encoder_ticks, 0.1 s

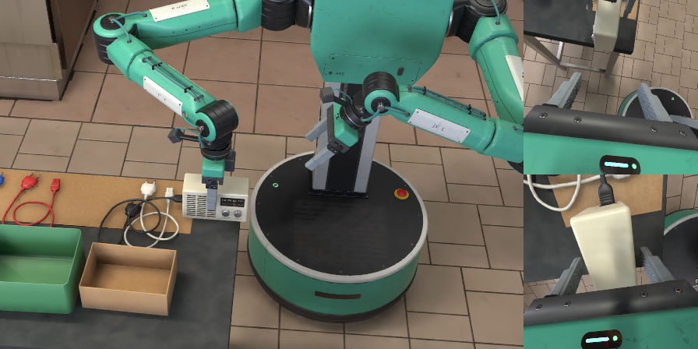R joints 75 70 -79 118 83 -91 -43, 491 -365 73, 0 -3 -100, -100 -1 0, 84. L joints 77 13 -70 109 81 -73 3, 465 -151 194, 1 -60 -80, -100 -1 0, 84. Torso joints 502. Camera 1738 -258 1336, -72 0 -69, -5 100 5
2907,2842,1148,3389,2990,1015,1561,84,2928,2201,1246,3291,2972,1221,2080,84,502

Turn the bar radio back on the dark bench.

2912,2829,1144,3394,2993,1013,1576,84,2930,2205,1249,3294,2980,1217,2078,84,501
